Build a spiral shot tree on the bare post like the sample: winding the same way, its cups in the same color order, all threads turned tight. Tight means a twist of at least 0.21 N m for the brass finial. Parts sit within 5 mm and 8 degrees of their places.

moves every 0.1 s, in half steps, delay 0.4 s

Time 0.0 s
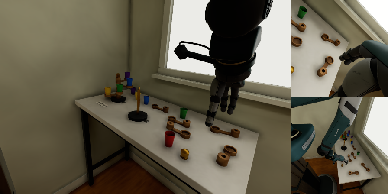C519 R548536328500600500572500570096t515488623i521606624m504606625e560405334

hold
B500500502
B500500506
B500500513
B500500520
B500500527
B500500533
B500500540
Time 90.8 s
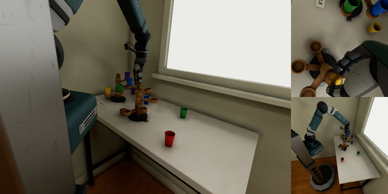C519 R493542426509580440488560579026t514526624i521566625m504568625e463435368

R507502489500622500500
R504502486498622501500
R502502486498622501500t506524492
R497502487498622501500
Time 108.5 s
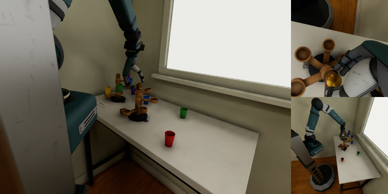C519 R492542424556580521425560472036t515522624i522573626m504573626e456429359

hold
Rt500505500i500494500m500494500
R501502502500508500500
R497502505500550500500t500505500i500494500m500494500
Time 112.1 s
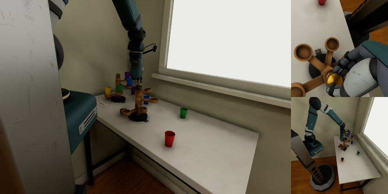C519 R494542423513580559483560422025t515527624i522566625m504569626e457427355

R512498503500402500500t499496500i500503500m500504500
R515500506500386500500t499496500i500503500m500505500
R515500509502384499500
R512500511502382499500
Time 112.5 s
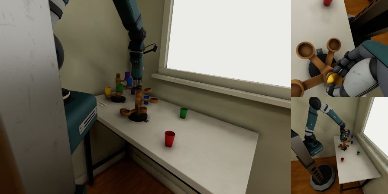C519 R494542423504580560494560420026t516527624i522567625m504568626e458427355

R508500514500382500500t500499500i500502500
R505500516500382500500
R501500517502382499500t500499501
R497498515502382499500
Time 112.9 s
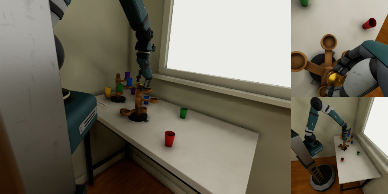C519 R495542424459580544554560441034t515523624i522570625m504573626e461428356

R494500515500382500500
R493500513500382500500m500499500
R490500513500382500500t501499500
R486500508500382500500
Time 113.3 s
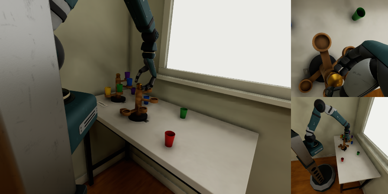C519 R495542426440580498580560503036t515522624i522572625m504573626e465431360

R484500505500382500500
R484500502500382500500
R484500500500382500500
R483500495500382500500
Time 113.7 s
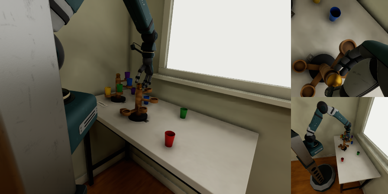C519 R494542427463580453549560563036t515521625i522572625m504572626e466435365

R485500491500384500500
R488500489500384500500
R490498487500382500500
R493498485500382500500
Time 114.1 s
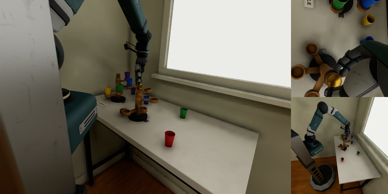C519 R493542427512580441484560578036t515521625i522572625m504572626e463435368

R496500485498382501500
R500500484498382501500
R503500485500384500500
R509500485500384500500
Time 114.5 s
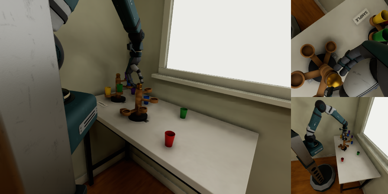C519 R492542425553580471430560539036t515521625i522572625m504572626e459433366

R510502487498390501500
R506502495498430501500
R502502499500474500500
hold
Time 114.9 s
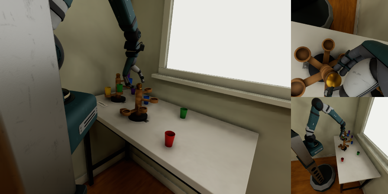C519 R492542424557580521425560473036t515521625i522572625m504572626e456429360

hold
R501500502t500506500i499495500m500494500
R501502502500508500500
R497502505500548500500t500506500i500495500m500494500
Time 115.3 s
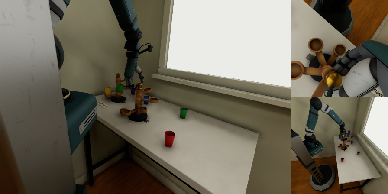C519 R493542424543580542443560444036t515521625i522572625m504572626e456428357

R493500511500590500500t500506500i501500500m500499500
R495502517500612500500t500508498i500496499m500496498
R498502517500616500500
R501502514500616500500t500508498i499494499m500494498
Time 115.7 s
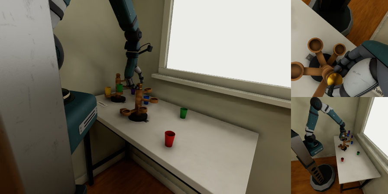C519 R493543423546580539439560448028t515525625i521568626m504568626e456428358

R504502515502616499500
R506502513502616499500t501509498
R510502513502616499500
R513502510500616500500
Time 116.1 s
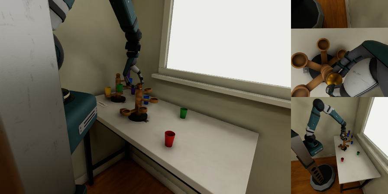C519 R492543424560580494420560507027t515526625i521567625m504569626e457430363

R513504507500616500500
R515504503502618499500
R514504499502616499500
R515502496500616500500
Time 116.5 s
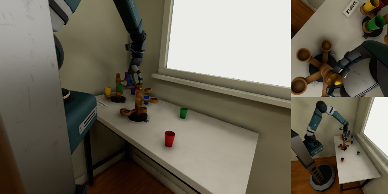C519 R492543426535580451453560565026t515526625i521566625m504568626e460434367

R512504493500616500500
R511504491500616500500
R508504488500614500500
R506504488500602500500t503510498
